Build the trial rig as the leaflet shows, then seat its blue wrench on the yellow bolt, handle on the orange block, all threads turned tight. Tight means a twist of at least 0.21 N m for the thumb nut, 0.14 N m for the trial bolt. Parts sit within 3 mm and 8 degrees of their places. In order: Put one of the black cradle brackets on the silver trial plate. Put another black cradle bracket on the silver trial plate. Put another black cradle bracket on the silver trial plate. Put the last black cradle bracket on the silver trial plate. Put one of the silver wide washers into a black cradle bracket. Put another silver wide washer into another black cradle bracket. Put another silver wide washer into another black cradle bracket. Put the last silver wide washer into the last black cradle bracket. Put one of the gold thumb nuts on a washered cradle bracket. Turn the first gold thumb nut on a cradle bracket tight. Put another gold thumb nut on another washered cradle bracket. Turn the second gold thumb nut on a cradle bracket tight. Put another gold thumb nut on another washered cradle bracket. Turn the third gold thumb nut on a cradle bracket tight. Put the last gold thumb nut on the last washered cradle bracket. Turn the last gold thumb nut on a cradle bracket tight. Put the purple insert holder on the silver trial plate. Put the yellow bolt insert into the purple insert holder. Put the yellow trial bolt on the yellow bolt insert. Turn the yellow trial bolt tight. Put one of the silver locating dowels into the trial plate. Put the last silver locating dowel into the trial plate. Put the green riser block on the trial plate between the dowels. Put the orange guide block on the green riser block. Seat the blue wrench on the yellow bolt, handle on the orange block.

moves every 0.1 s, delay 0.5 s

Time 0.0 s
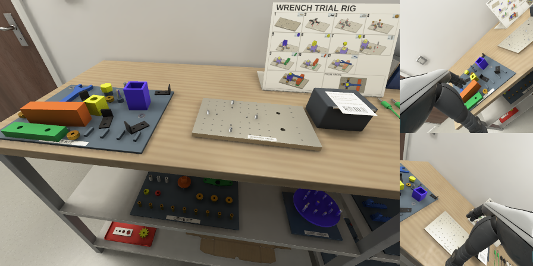C540 R516497322500600500512500599096t515488623i521606624m504606625e568484266 L414519307500600500489500401096t515512623i521394624m504394625e371523253 E506540

hold
R500498499 L500498500
R500493498e499500504 L500494499e501497502
R499487498e497497506 L500488498e501492503
R499483498501500500500e496492504 L500483498501500500500e501486501
R500479498e494488501 L499478498e502482501
R501474500e490486499 L500474499e504479504
R500475500e490485498 L500475500e504479504
R500478500e492485498 L500478500e503480501
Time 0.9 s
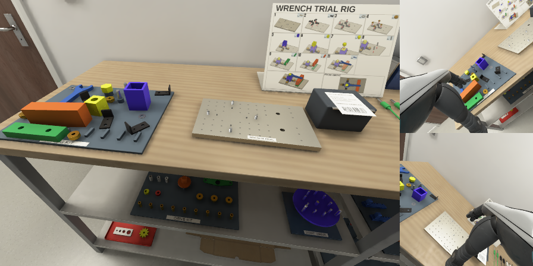C540 R516496323500600500512500599096t515488623i521606624m504606625e568486268 L414518308500600500489500401096t515512623i521394624m504394625e371523255 E506540

R500480500e494484497 L500480500e502481500
R500481500e495484497 L500481500e501481499
R500480500e495484497 L500480500e502481499
R500479500e494483497 L500479500e502480499
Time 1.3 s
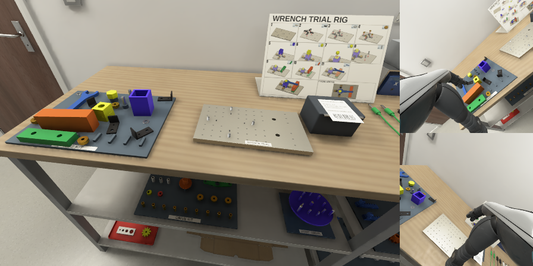C540 R516494327500600501511499599096t515488623i521606624m504606625e565489272 L415517312500600501488501401096t515512623i521394624m504394625e373524261 E506540

R500480500e495483497 L500480500e502480498
R500480500e494482496 L500480500e502480498
R500481501e494483496 L500480500e502481499
R500480501e493483496 L500480501e503481500
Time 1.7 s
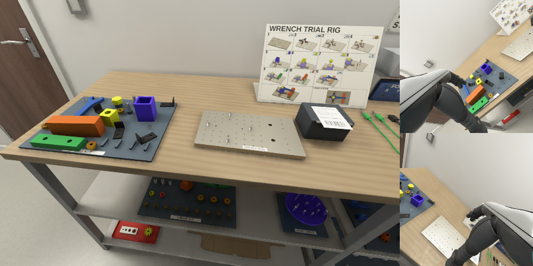C540 R517495331500600501512499599096t515488623i521606624m504606625e563491275 L415517316500600501488501401096t515512623i521394624m504394625e374524265 E506540

R500481501e494483497 L500481501e502482500
R500481500e495483497 L500481500e502482500
R500480501e494483496 L500480500e503481500
R500480501e493483496 L500480501e503481500
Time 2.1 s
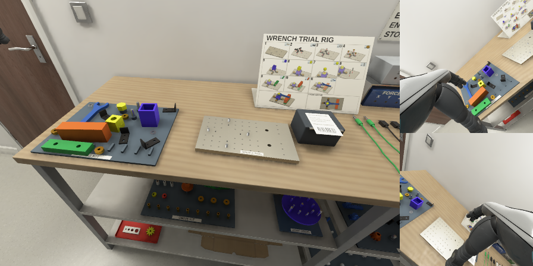C540 R517495335500600501512499599096t515488623i521606624m504606625e560493278 L415517320500600501488501401096t515512623i521394624m504394625e376525268 E506540

R500482501e493484497 L500481501e503482501
R500483501e495485498 L500483501e503484501
R500482501e494484498 L501482501e503484502
R500482501500500500500e494484498 L501482501499500500500e503483502
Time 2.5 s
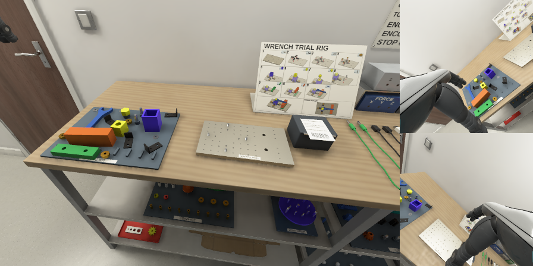C540 R518495339500600501512499599096t515488623i521606624m504606625e558494279 L416518324500600501489501401096t515512623i521394624m504394625e377526272 E506540

R500487501e497487500 L500486501e502485500
R500492501e498493502 L500492501e501492501
R501497502499500500500e497499503 Le502499503
hold
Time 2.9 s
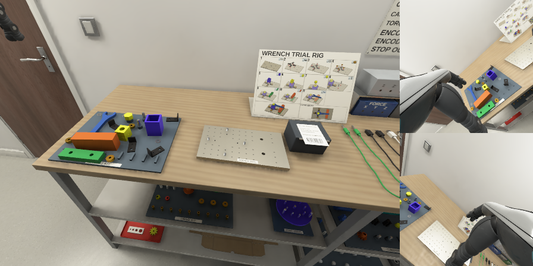C540 R518496342500600501512499599096t515488623i521606624m504606625e556496281 L416518328500600501488501401096t515512623i521394624m504394625e379527275 E506540

hold
hold
hold
hold
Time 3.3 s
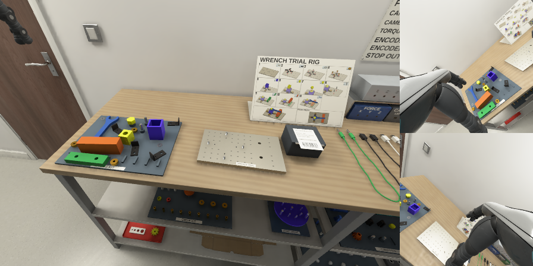C540 R519498345500600500512500599096t515488623i521606624m504606625e555499284 L417520330500600500489500401096t515512623i521394624m504394625e380529278 E506540

B502502494
B507506483
B512511471
B517516460
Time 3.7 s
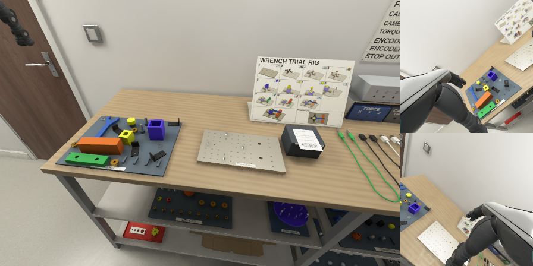C540 R519499345500600499512501599096t515488623i521606624m504606625e554499284 L417521330500600500489500401096t515512623i521394624m504394625e380530279 E506540

R499501502 B521519449
B524522441
B527524434
L500500501 B530526429
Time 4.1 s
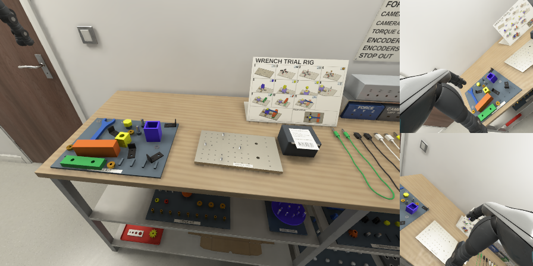C540 R519498345500600500512500599096t515488623i521606624m504606625e554499284 L417520330500600500489500401096t515512623i521394624m504394625e380530279 E506540

B532527425
B532527423
B532527424
B530526427
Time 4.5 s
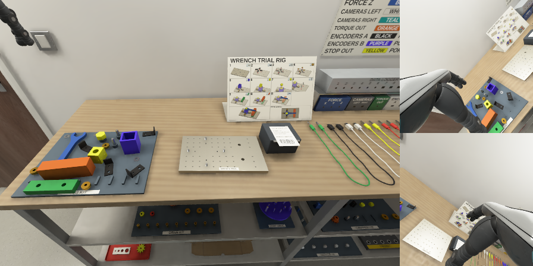C540 R518499345500600500512500599096t515488623i521606624m504606625e554499284 L417520330500600500489500401096t515512623i521394624m504394625e380530279 E506540

B529525431
B526523437
B523520445
B519517454
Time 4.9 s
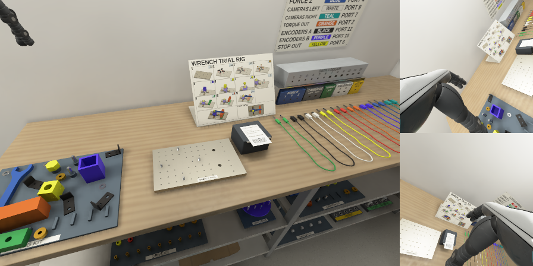C540 R518499345500600499512501599096t515488623i521606624m504606625e555499284 L417521330500600500488500401096t515512623i521394624m504394625e380530279 E506540

B514513464
B509509476
B505504488
hold
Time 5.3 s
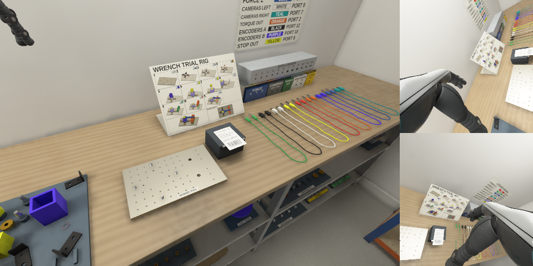C540 R518499345500600499512501599096t515488623i521606624m504606625e555499284 L417521330500600500489500401096t515512623i521394624m504394625e380530278 E506540

hold
hold
hold
hold
